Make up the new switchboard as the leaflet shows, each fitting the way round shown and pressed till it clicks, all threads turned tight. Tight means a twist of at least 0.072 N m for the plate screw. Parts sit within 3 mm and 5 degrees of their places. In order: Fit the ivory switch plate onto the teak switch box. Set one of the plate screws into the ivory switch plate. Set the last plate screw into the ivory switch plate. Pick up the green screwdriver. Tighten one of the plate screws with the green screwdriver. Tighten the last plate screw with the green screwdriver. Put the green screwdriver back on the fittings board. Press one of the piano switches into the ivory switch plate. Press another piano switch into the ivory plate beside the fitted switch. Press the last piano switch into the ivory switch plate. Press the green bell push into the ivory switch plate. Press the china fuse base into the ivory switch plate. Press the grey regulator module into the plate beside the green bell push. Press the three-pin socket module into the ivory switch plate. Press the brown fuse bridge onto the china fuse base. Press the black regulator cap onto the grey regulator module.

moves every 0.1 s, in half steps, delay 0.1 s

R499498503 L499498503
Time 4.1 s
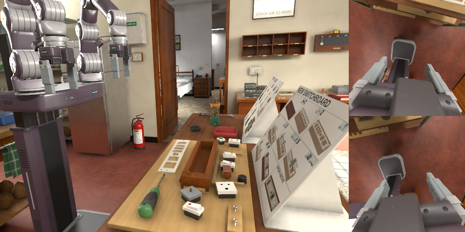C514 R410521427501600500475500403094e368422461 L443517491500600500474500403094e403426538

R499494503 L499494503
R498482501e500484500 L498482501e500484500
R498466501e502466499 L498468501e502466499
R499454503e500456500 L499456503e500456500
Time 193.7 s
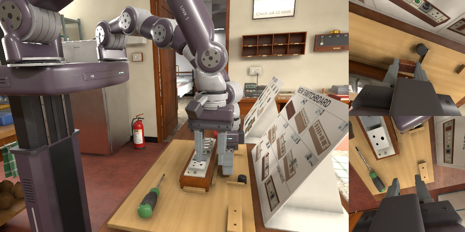C514 R519559370500600500594500465040e482443379 L535581402500600500487500401039e496477437

R497498502 L492414534503472501500
L486430565505446502500
L480456594507422501500
L479474609507410501500
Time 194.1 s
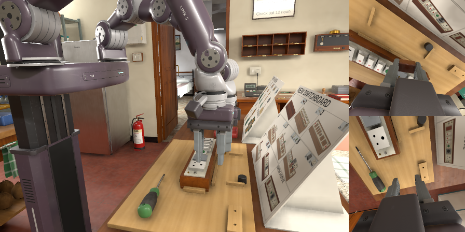C514 R519559370500600500594501465040e482443379 L533567415500600502525502403039e495458443

L479482613506406499500
L479486613508406498500
L479490609510406497500
L481500596509418495500
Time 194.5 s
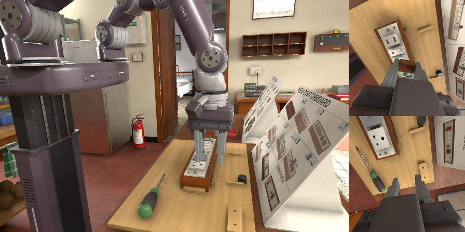C514 R519559370500600500594500465040e482443379 L529564438499600507582505442039e496448454

L484512578507434496500
L489524550505460497500
L494528522503482498500
L497518506
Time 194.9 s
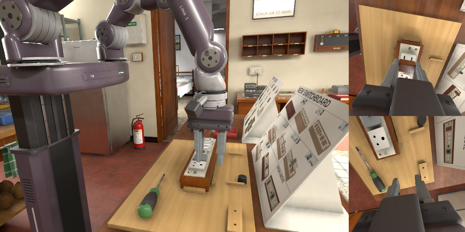C514 R519559370500600500594500465040e482443379 L527569449498600510596505472039e498450458

hold
L498498501
hold
R498498501
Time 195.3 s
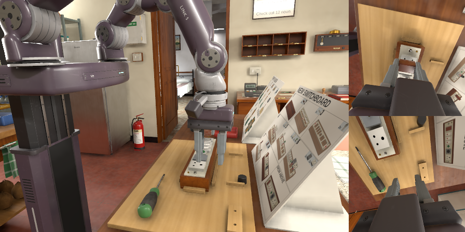C514 R519559370500600500594500465040e482443379 L527570450498599510596504472039e498450458

L501502502
L502506503
L499508503
L498508501
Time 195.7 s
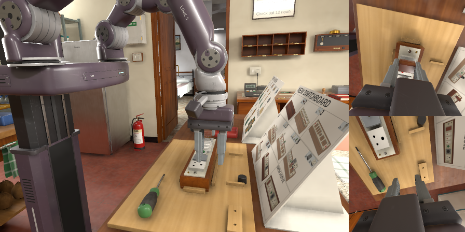C514 R519559370500600500594500465040e482443379 L527571450498599510596504472039e499452459

L502504499
L503502498
L502504496497500499500
L500506496495500498500
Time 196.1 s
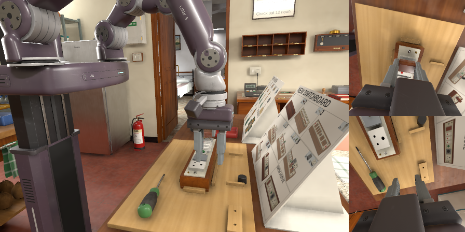C514 R519559370500600500594500465040e482443379 L528572449499600510596504472039e499452458

L497506499487500498500
L496506505483500498500
L496502505487500498500
hold
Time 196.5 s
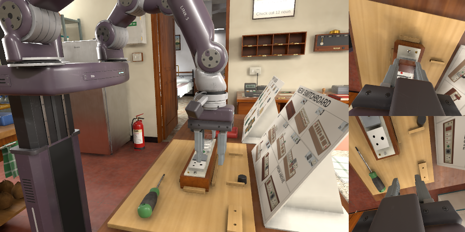C514 R519559370500600500594500465040e482443379 L528573450500600500596500472039e500452462

hold
hold
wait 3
L497498499
hold
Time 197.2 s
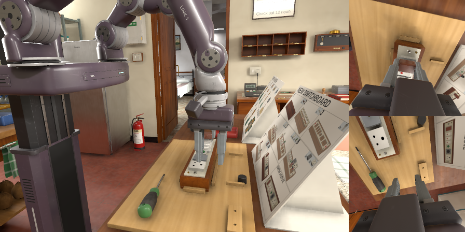C514 R519559370500600500594500465040e482443379 L528573450500600500596500472039e500452462

hold
hold
L498508501
L498518501
L498518501
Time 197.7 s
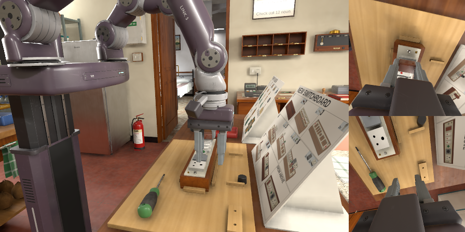C514 R519559370500600500594500465040e482443379 L528574449500600500596500472039e500453461

L498522501
L498524501
L497522502
L497512502
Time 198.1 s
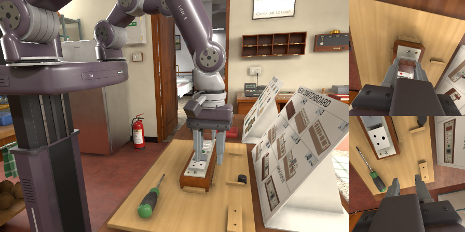C514 R518558370500600500594500465040e482444379 L528574449500600500596500472039e501454462

L497504502
L496502500
hold
hold
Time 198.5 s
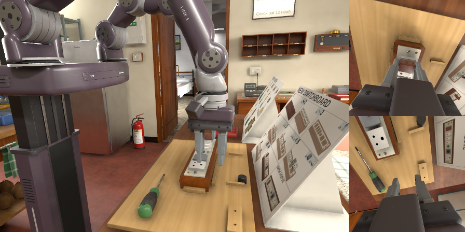C514 R519559370500600500594500465040e482443379 L528574449500600500596500472039e500453461

hold
R511506512 L496502500500500500512
R526516526 L497498502500500500509
R545528543 L501480502
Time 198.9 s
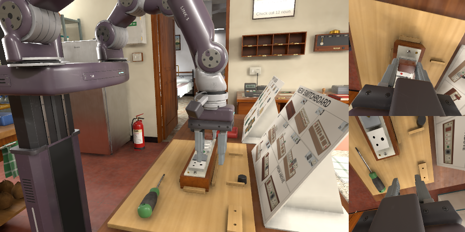C514 R521560371499600500594501465040e483446381 L527575449499600500596501472051e500453461

R559536556 L502460508499500498466
R564542565 L505446529
R567542565 L510440545500500500490
R563538563 L511448547502500499490
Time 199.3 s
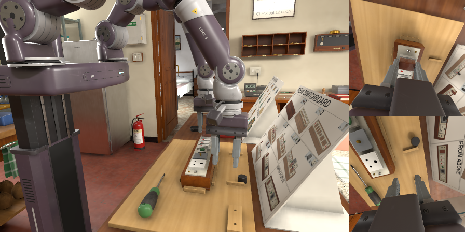C514 R534568383499600500594501465040e490461389 L529566453500600500596500472039e498444466

R555534556 L507466533500500500490
R541526539500502496500 L503476514
R524518523
R510508510501500497500 L498492497
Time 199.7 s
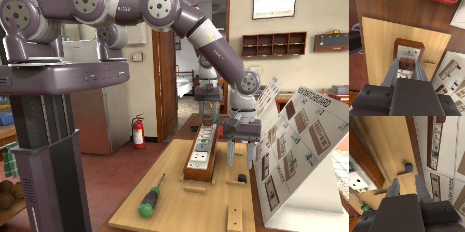C514 R544575393499600500594501465040e491472394 L530561459500600501596500472039e498441469

R502500503
hold
L497494499494500501500
hold
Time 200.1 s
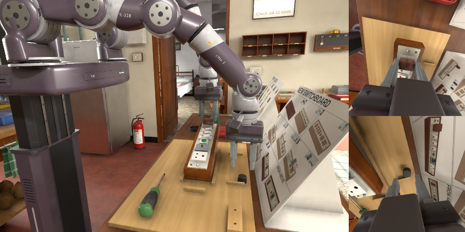C514 R546576395500600500594500465040e491475396 L530560459500600502596500472039e498441469

L496494498494500501500
hold
hold
hold
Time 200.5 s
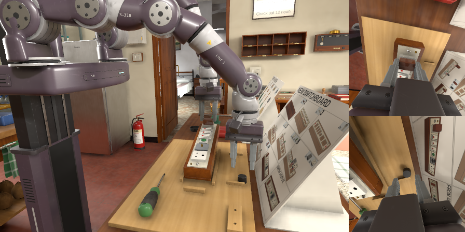C514 R546576395500600500594500465040e491475395 L530560459500600500596500472039e498441469

hold
hold
R497498499 L496494498494500501500
hold
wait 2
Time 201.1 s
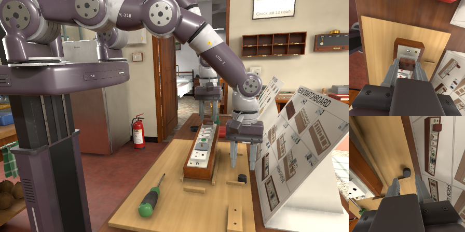C514 R546576395500600500594500465040e491475395 L530560459500600499596500472039e498441469

R498512501 L496498498500500500512
R499526503 L496494498
R500534504500498500500 L496472498
R500538504 L497454499498500501500
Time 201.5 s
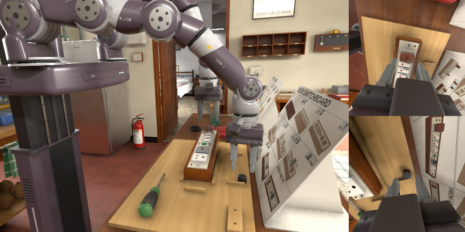C514 R546579395500600500594500465040e491479396 L530560459500600501596500472051e497441469

R498534504 L497448499
R496524500 L496454500
R497512499 L496472500
L497490499
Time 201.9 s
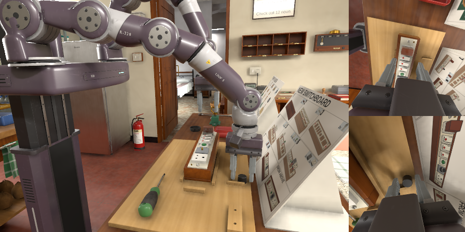C514 R547586396500600500594500466040e490489396 L530549459500600500596500472051e493432470

hold
hold
hold
R497496499500500500461
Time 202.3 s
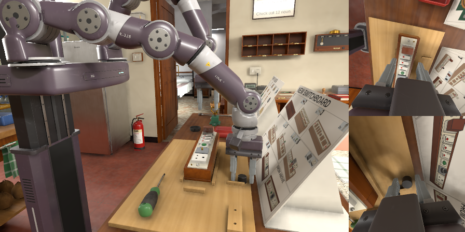C514 R547587396500600500594500466040e490489396 L530549459500600500596500472051e493432470

hold
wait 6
L498498501
hold
hold
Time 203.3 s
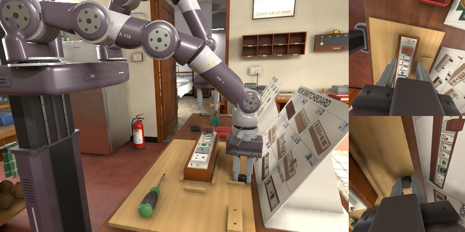C514 R547587396500600500594500466024e490489396 L530549459500600500596500472051e493432470

hold
L498520501502500499540
L499544503502500499540
L500568504502500499537
L501582506503500498500
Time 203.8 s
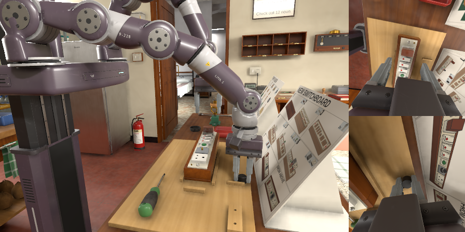C514 R547587396500600500594500466024e490489396 L530556459500600501596500472091e497439469

L501584506503500498500
L498576505503500498500
R496498500 L498560504
L497546502
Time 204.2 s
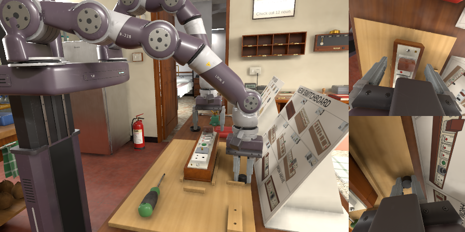C514 R547587396500600500594500466024e490489396 L531572461500600503596501472094e502451468

L498536501
L500530500
L500516500
L498504501
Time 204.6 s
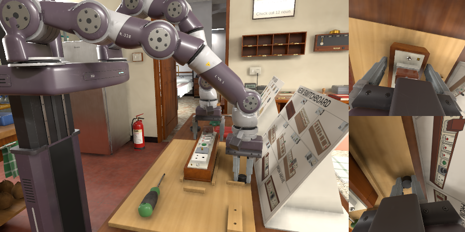C514 R547587396500600500594500466024e490489396 L531581461501600503596500472094e504459467

hold
hold
L497498499500500500460
L497498499500500500460
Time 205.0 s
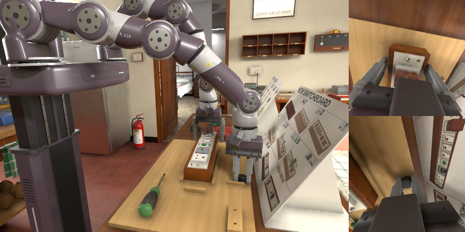C514 R547587396500600500594500466024e490489396 L531582461501600503596500472091e504460467

L497498499500500500460
L498498501499500498490
L498498501499500498490
L498498501500500500490
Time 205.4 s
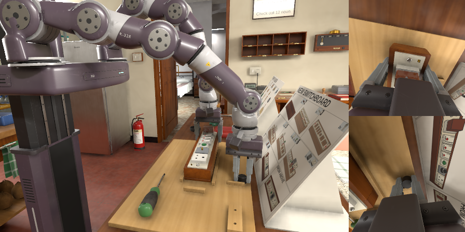C514 R547587396500600500594500466024e490489396 L531582461501600503596500472080e504459467

hold
hold
hold
hold
L495494487
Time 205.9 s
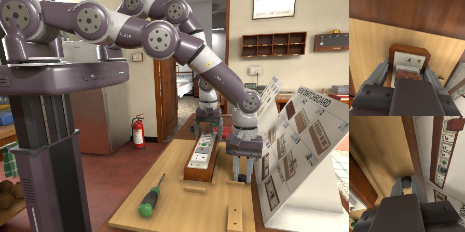C514 R547587396500600500594500466024e490489396 L531582461501600503596500472080e504460467

L491492473
L490492462
L490494458
L489496460
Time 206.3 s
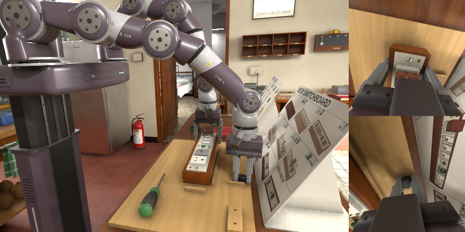C514 R547587396500600500594500466024e490489396 L529582454501600504596500472080e502459462

L489496465
L493502476496500500500
L497508490494500501500
L498512497494500501500
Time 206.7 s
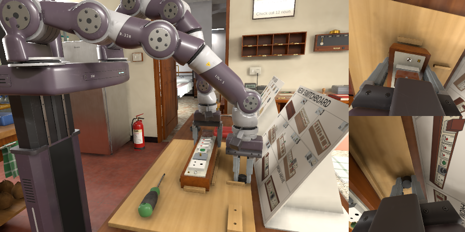C514 R547587396500600500594500466024e490489396 L528583450501600503596500472080e501460459

L498510497496500500500
L498504497
hold
hold
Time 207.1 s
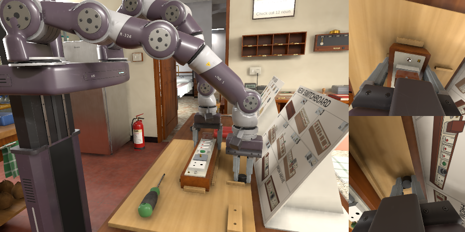C514 R547587396500600500594500466024e490489396 L528585450500600500596500472080e502463460

hold
L498498497499500498512
hold
L496498498500500500500
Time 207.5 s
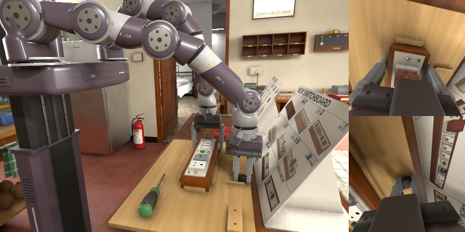C514 R547587396500600500594500466024e490489396 L528585449500600500596500472092e502462460

hold
L497494502
L498474504
L498454505
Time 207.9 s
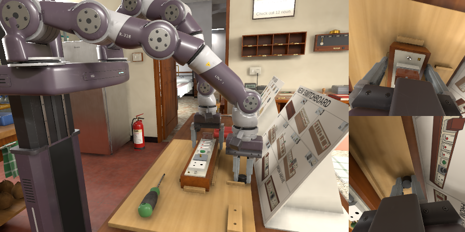C514 R547587396500600500594500466024e490489396 L528584449500600500596500472092e502462460

L498448504
L497454502
L498472501
hold
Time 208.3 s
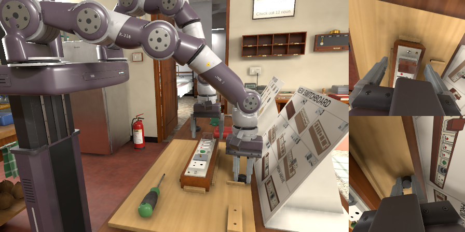C514 R547587396500600500594500466024e490489396 L528574450500600500596500472092e500452462

hold
L497500499500500500478
L497498499
hold
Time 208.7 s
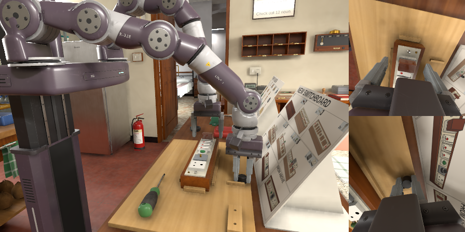C514 R547587396500600500594500466024e490489396 L528574450500600500596500472070e500452462

hold
L498498501500500500460
L498498501500500500460
L498498501500500500460
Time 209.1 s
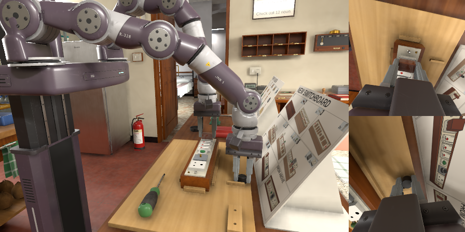C514 R547587396500600500594500466024e490489396 L528574450500600500596500472039e500452462

hold
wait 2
L498510501
L498518501
L497524499
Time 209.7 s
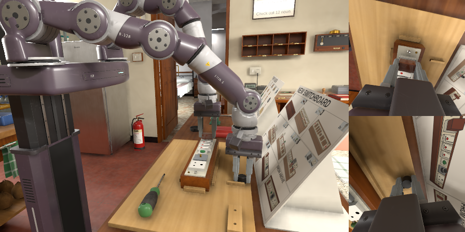C514 R546586396500600500594500466024e490489396 L528574450500600500596500472039e500453462

L498528501
L498528501
L498526501
L498516501
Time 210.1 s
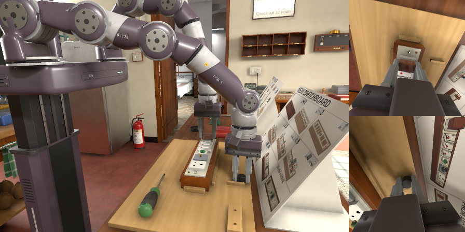C514 R546586396500600500594500466024e490490396 L528574450500600501596501472039e501454461

L498506501
L498504501
hold
hold
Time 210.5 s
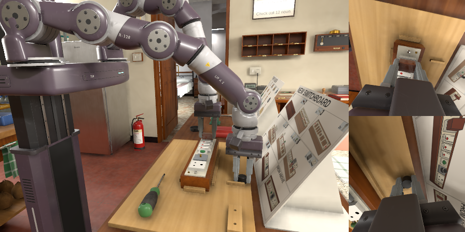C514 R547587396500600500594500466024e490489396 L528574450500600500596501472039e500453461

R497478502 L497504499499500498512
R491456505 L498500501
R467442519504500500500 L498482504
R436438534508500498500 L498460508
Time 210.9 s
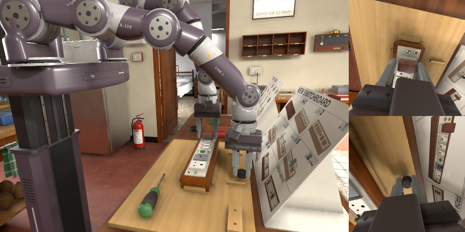C514 R544580397501600501594500466024e491476397 L528573450500600500596500472051e500452462

R414442542510500497500 L503444526
R406454544511500499500 L509440543
R410462544510500501500 L510452542
R421470540510500501500 L508470530
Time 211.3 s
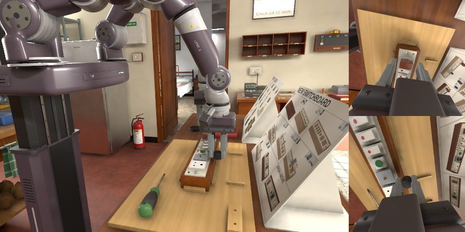C514 R526569407503600508594499465024e487453400 L530562457501600500596499472051e498442468

R445490529507500501500 L504486516
R469508518
R486510508503500501500
hold
